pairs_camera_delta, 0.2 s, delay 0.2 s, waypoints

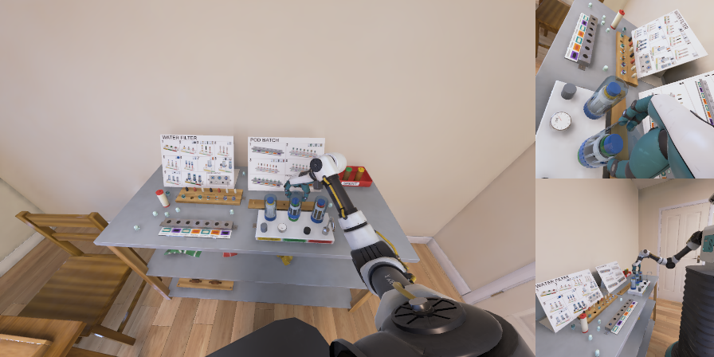R 122 76 760, 0 77 64, -89 -29 35, 48, tips 15 14 124, 24 78 125, 6 78 125, -10 42 56, -22 42 51. Base. Head -22 40. Camera 723, 0 -76 -64

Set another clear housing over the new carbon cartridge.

position x=+1 y=+6 z=+5 rotation rx=+0.1 ry=+0.1 rz=+0.0 grip=-14 thumb thumb_x=+4 thumb_y=+37 thumb_z=-10 index index_x=-2 index_y=-19 index_z=-4 middle middle_x=-1 middle_y=-19 middle_z=-6 ring ring_x=+0 ring_y=-1 ring_z=+1 little little_x=+1 little_y=-1 little_z=+1 | base forward=+0 left=+0 turn_left=+0.0 | head pan=-0.1 tilt=+0.0
